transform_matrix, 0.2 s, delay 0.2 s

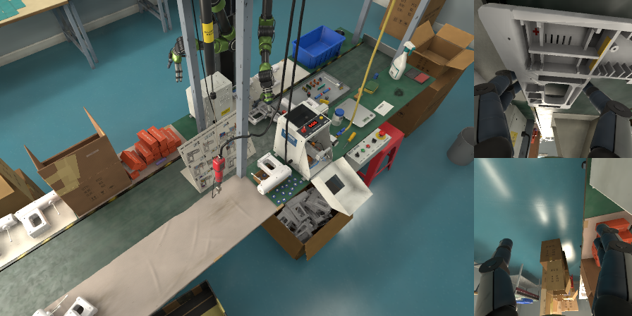R -5 -461 994, -4 -31 -95, 99 -14 0, 126, tips 0 -75 146, 12 74 147, -12 74 147. L 433 -125 769, -2 -39 -92, 100 0 -2, 87, tips 0 51 145, 12 -53 146, -12 -53 147. Base. Camera 1433 -1156 2251, -45 37 -81, 64 77 0
right matrix: 0.130 0.991 -0.038 -0.005 0.942 -0.136 -0.306 -0.461 -0.308 0.004 -0.951 0.994; gripper: 0.126; thumb: 0.000 -0.075 0.146; index: 0.012 0.074 0.147; middle: -0.012 0.074 0.147
left matrix: -0.004 1.000 -0.017 0.433 0.921 -0.003 -0.390 -0.125 -0.390 -0.017 -0.921 0.769; gripper: 0.087; thumb: 0.000 0.051 0.145; index: 0.012 -0.053 0.146; middle: -0.012 -0.053 0.147
base: 0.000 0.000 0.000

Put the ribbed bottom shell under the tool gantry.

right matrix: 0.130 0.991 -0.039 -0.005 0.942 -0.136 -0.306 -0.461 -0.308 0.003 -0.951 0.994
left matrix: -0.004 1.000 -0.007 0.433 0.922 0.001 -0.387 -0.124 -0.387 -0.008 -0.922 0.762; gripper: 0.072; thumb: 0.000 0.022 0.143; index: 0.012 -0.029 0.145; middle: -0.012 -0.029 0.145
